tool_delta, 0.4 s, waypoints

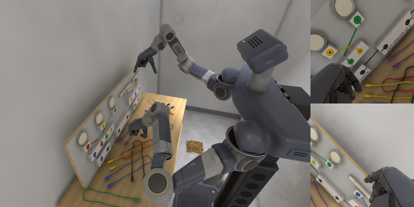R -48 416 868, 0 100 0, -100 0 5, 72, tips 15 -12 123, 15 105 124, 6 44 74, -10 40 66, -21 39 60. L -73 657 600, -4 100 -8, 91 0 -42, 12, tips 16 -28 106, 18 -65 107, 6 -44 74, -10 -40 65, -22 -39 59. Base. Camera 878, 1 59 80, 100 -2 0

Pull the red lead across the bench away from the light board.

R500500499500500500499t500500500i500500500m500500500r500500500l501500500 L577513575501496510488t502486494i503515493m500500498r500500497l501500498 B500500500
